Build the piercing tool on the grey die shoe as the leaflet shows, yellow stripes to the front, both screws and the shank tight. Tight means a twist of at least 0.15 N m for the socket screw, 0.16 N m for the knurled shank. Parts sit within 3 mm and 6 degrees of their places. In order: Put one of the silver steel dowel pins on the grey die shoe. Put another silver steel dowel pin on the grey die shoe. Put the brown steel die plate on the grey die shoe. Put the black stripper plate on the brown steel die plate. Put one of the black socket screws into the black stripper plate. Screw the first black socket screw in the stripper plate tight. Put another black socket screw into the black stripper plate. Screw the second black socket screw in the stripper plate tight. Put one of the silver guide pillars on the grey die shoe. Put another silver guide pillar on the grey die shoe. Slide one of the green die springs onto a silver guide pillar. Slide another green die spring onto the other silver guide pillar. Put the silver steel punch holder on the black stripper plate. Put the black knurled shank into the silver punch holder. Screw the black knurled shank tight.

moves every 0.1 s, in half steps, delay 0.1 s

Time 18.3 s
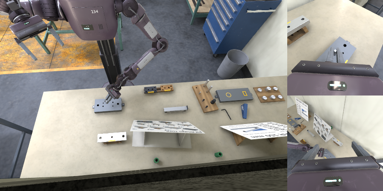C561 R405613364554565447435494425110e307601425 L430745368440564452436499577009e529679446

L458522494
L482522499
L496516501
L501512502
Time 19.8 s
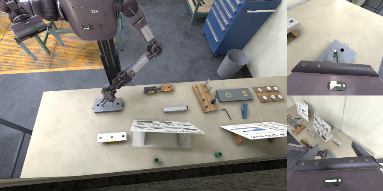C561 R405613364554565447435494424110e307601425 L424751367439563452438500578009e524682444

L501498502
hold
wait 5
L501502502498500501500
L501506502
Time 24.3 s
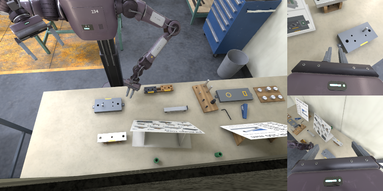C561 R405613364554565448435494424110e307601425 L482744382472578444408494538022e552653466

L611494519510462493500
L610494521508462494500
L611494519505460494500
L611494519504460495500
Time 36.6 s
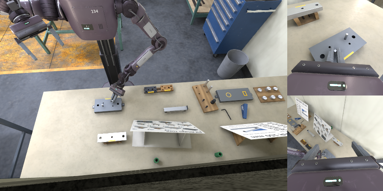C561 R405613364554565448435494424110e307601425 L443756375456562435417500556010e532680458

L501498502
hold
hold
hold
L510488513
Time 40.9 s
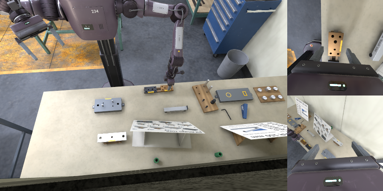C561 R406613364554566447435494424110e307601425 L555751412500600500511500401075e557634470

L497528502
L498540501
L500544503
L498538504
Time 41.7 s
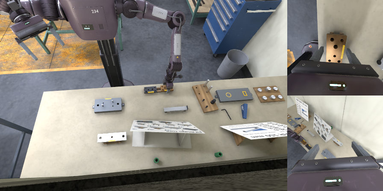C561 R406613364554566447435494424110e307601425 L554764412500600500512500401075e555644467

L498496501499500498460
L498498501500500500460
L500498503500500500460
L498498501500500500460
L498498501500500500460
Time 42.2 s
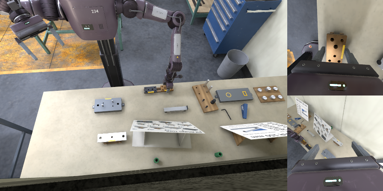C561 R406613364554566447435494424110e307601425 L554763412500600500512500401056e555644467

L498498501500500500490
L498498501500500500490
L498498501500500500490
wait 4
L498486501
L496472501500502500500
L479460495499508498500
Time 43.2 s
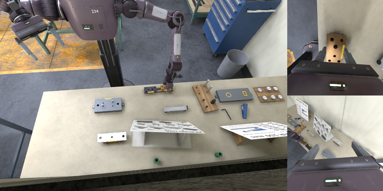C561 R406613364554566448435494424110e307601425 L554762412500600501511501401056e555643468

L456450488499516498500
L432452478500538500500
L414460474500560500500
L404468471500572500500e494522475
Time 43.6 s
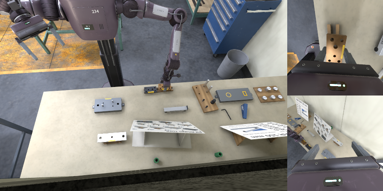C561 R406613364554565447435493425110e307601426 L541753407501600500483500402056e556641467

L405472469500576500500
L403474467498576501500
L401478471500578503500
L401478471500578500500
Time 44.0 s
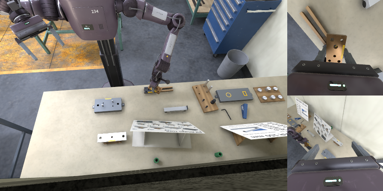C561 R406613363554566448435494424110e307601425 L520748400500600500430500428056e553649460

L401480471500578500500
L402482468500578500500e467542435
L400484469498578501500e466520421
L400482469498578501500e467498408
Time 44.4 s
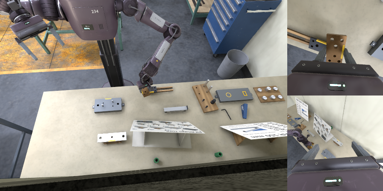C561 R406613364554566447435494425110e307601425 L498745393500600499402500481056e546657446

L403484470500576500500e461484400
L403486470500578500500e453474396
L403486470498578501500e444466397
L403486470498578501500e433472406
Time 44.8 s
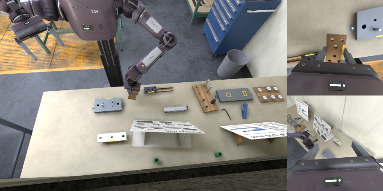C561 R406613363554566447435494425110e307601425 L480744387500600500406500533056e536652424

L403486470498578501500e424468412
L403490470500578500500e417476422
L405492469498576501500e412490436
L401498471498574501500e408496446
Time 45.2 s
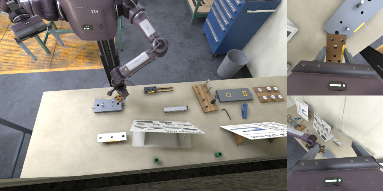C561 R405613364554565447435494425110e307601426 L458743379500600500441500581056e519648407

L404502471498570501500
L417506475498554501500
L436512480500534500500
L463518490500518500500
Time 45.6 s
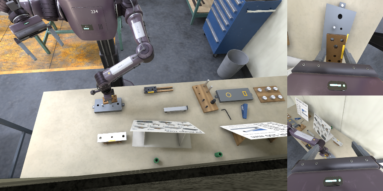C561 R405613363554565447435494425110e307601426 L438745373499600500484500599056e500648399

L486520498498508501500
L498514501
L502508503
hold
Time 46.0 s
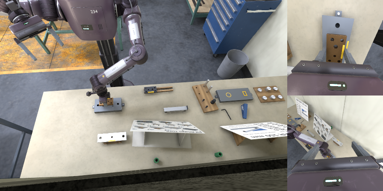C561 R405613364554565448435494424110e307601425 L435749371499600499490501599056e497650399

hold
L501494502
hold
hold
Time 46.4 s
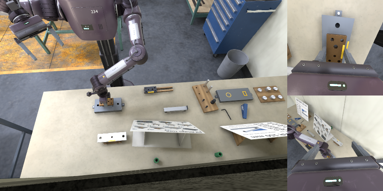C561 R405613364554565447435494425110e307601426 L434750372499600499490501599056e497650399

hold
hold
L505494504
L505494504
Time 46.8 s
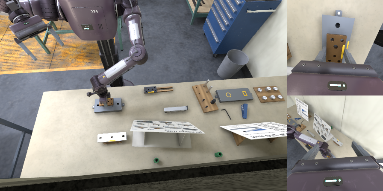C561 R405613364554565448435494424110e307601426 L435750372499600499490501599056e497650399

hold
L502496503
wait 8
L500494503
hold
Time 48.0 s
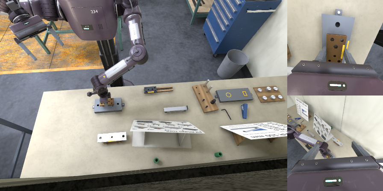C561 R405613364554565448435494424110e307601426 L435750372499600499490501599056e498650399

hold
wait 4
L502496503500502500500
L502500503499504498500
L502502503
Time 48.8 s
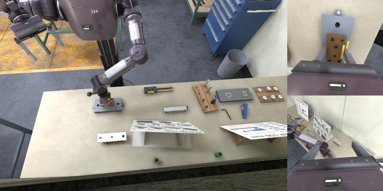C561 R405613364554565448435494424110e307601426 L435750372499600499491501600056e497650399

L502504503
L501506502
L501506502
L501504502500500500500
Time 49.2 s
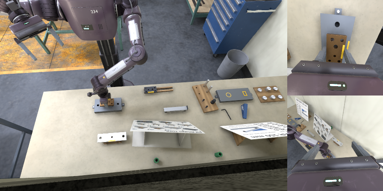C561 R405613364554565447435494424110e307601426 L435753372500600499491501600056e496651399

L502504503
L502506503
L501506502
L501506502
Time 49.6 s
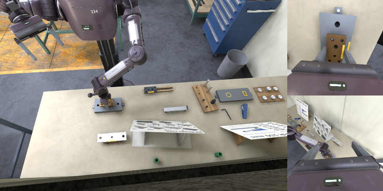C561 R405613364554565447435494424110e307601426 L435755372500600499491501600056e495652400

L502506503
L502506503
L502504503
L502504503
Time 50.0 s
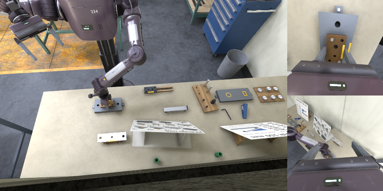C561 R405613364554565447435494424110e307601426 L435758372500600499491501600056e495653400

L501506502
L501504502
hold
hold
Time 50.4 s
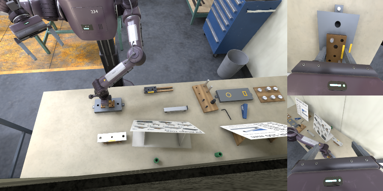C561 R405613364554565447435494424110e307601426 L435760372500600500491500600056e494654400

L502500503500500500514
L502498503
hold
hold
hold
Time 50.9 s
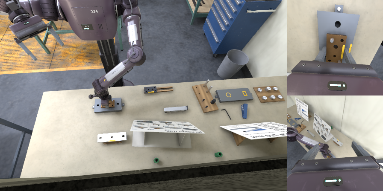C561 R405613364554565447435494424110e307601426 L435759372500600500491500600068e494654400

hold
hold
hold
L501482502
L502466503
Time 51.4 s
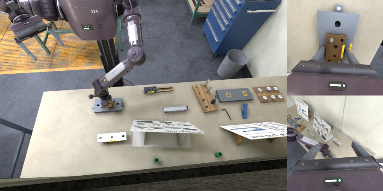C561 R405613364554565447435494424110e307601426 L435758372500600500491500600070e494653400

L516456508
L532454516
L555456524
L578466534500498500506
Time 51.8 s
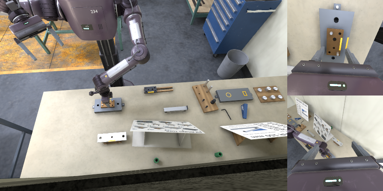C561 R405613364555565448435494424110e307601426 L442749375500600499491501600070e504648400

L590474540
L594480543
L593484541
L593486541
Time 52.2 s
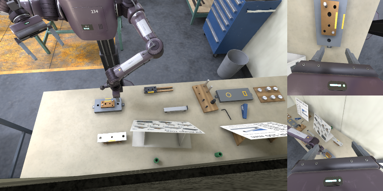C561 R405613364554565447435494424110e307601426 L462744383500600499491501600076e524644409

L594490543
L595494541500498500500
L595496541
L594496543
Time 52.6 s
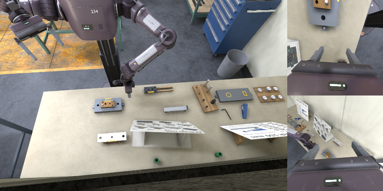C561 R405613364554565448435494424110e307601426 L483742392500600499490501599076e541639424

L594498543
L594502543502498499500
L593506541
L593510541
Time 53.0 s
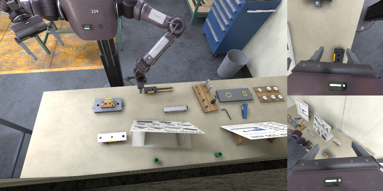C561 R406613364554565447435494424110e307601426 L503743401500600499489501599076e552635442

L583516538
L568522532
L547528520
L526532511
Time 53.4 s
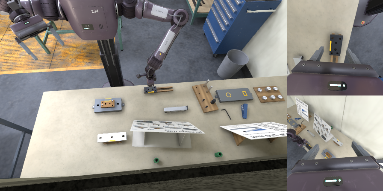C561 R406613364554565447435494424110e307601425 L519748407500600500489500599076e556633454

L509526506
L500518503
L497508502
hold
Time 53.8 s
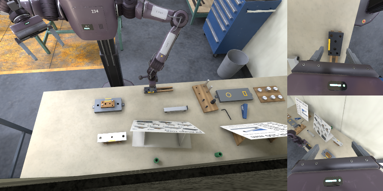C561 R406613363554566448435494424110e307601425 L520752408500600500489500599076e555634453

hold
hold
hold
hold
L497500500
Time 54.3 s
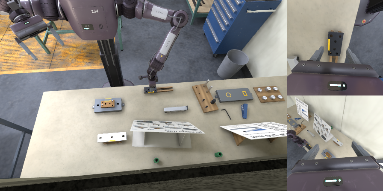C561 R406613364554565447435494424110e307601425 L520752408500600500489500599076e556634453

L497500500
hold
L498498501
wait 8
L500512503
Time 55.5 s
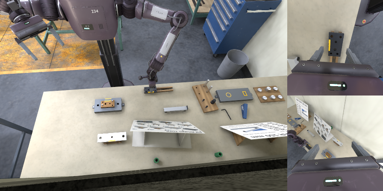C561 R406613364554565447435494424110e307601425 L520752408500600500489500599076e555635453

L500526503501500502500
L498538504e491512472
L500542503
L500534500
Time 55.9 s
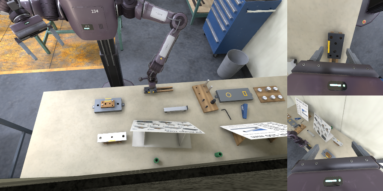C561 R406613364554566447435494424110e307601425 L520760408499600500489500599076e554637448

L500526503
L500512503
hold
hold
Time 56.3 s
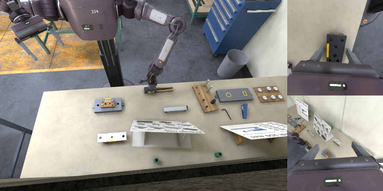C561 R406613364554566447435494424110e307601425 L520764408499600500489500599076e553639447

L500498503500500500460
L498498501500498500460
L498498501500498500460
hold
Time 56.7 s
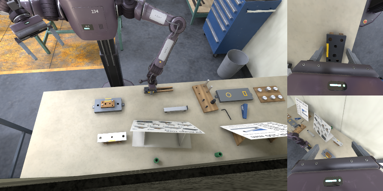C561 R406613364554565447435494424110e307601425 L520764408499600500488500599075e553639447

L500500503500502500460
L500500503500502500460
L500500503500500500490
L500500503500500500490
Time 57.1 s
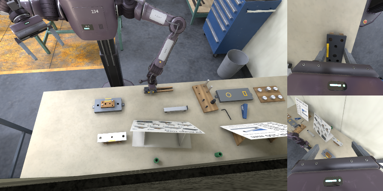C561 R406613364554565447435494424110e307601425 L520764408499600500488500599056e553639447

L500500503500500500490
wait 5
L498486501500498500500
L496472501500496500500
L481458491499486498500
L463452487499472498500
